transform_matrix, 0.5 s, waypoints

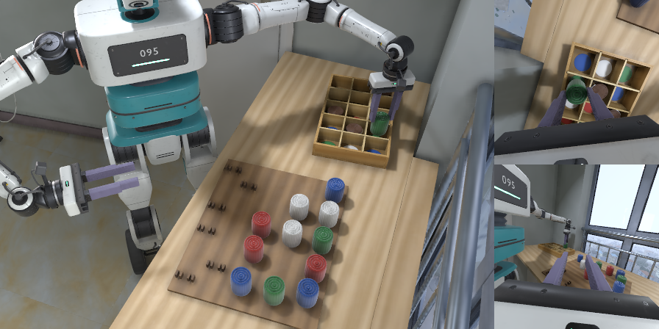R 398 -114 1040, -3 100 0, 100 3 0, 44. L 257 699 896, 0 0 -100, -17 -99 0, 52. Base. Camera 1249 -84 1935, -65 21 -73, 31 95 0
right matrix: -0.001 0.999 -0.034 0.398 0.002 0.034 0.999 -0.114 1.000 0.001 -0.002 1.040; gripper: 0.044
left matrix: 0.986 -0.167 0.001 0.257 -0.167 -0.986 -0.001 0.699 0.001 0.001 -1.000 0.896; gripper: 0.052
base: 0.000 0.000 0.000

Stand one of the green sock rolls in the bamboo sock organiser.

right matrix: 0.000 0.999 -0.034 0.398 0.001 0.034 0.999 -0.114 1.000 0.000 -0.001 1.040
left matrix: 0.986 -0.167 0.002 0.257 -0.167 -0.986 -0.001 0.698 0.002 0.000 -1.000 0.852; gripper: 0.049
